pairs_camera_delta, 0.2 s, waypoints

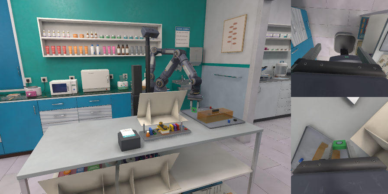R 403 93 1325, 1 97 23, -86 -11 49, 39. L 420 -341 2056, 1 97 23, 26 22 -94, 110. Base. Camera 537, -1 -97 -23

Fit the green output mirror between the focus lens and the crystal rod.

R: position x=-44 y=+8 z=-37 rotation rx=-0.3 ry=+5.3 rz=+1.6 grip=-6 | L: position x=+0 y=+0 z=+0 rotation rx=+0.0 ry=+0.0 rz=-0.1 | base forward=+0 left=+0 turn_left=+0.0
